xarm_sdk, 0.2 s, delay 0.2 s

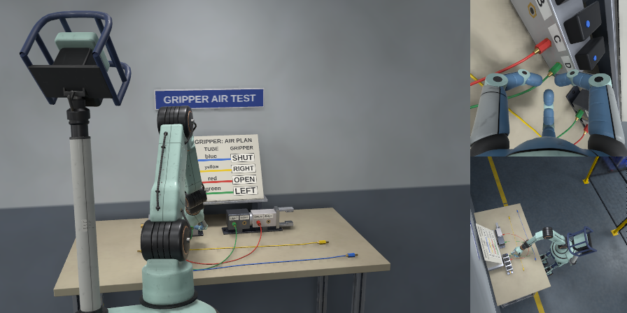R 512 -135 71, 68 -3 -73, 35 -87 35, 22, tips 0 -19 132, 16 10 133, -16 10 133. Base. Camera -1301 69 804, 95 -20 -24, -21 -98 0
arm.set_servo_cartesian([512.4, -134.7, 71.1, 154.2, -35.4, 37.4])
arm.set_gripper_position(134)
arm.move_thumb(0.0, -19.5, 132.3)
arm.move_index(16.3, 9.7, 132.8)
arm.move_middle(-16.5, 9.6, 132.7)
base.move(0.0, 0.0, 0.0)

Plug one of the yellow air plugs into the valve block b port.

arm.set_servo_cartesian([484.0, -103.9, 88.5, 154.5, -35.3, 57.6])
arm.set_gripper_position(137)
arm.move_thumb(0.0, -19.3, 133.0)
arm.move_index(16.5, 9.9, 132.8)
arm.move_middle(-16.8, 9.7, 132.7)
